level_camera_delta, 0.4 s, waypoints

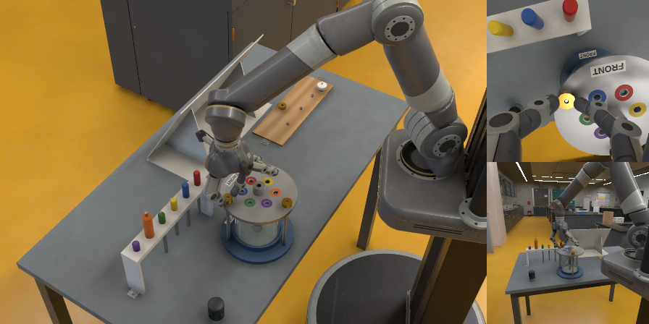R -34 1224 1050, 0 100 0, 74 0 67, 19, tips 0 -24 175, 30 125 156, 0 18 177, -30 126 156. Base. Camera 1431, 0 73 69, 100 0 0

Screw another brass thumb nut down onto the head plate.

R500501498501571500485t500508497i500502498m500489496r500500500 B500500500
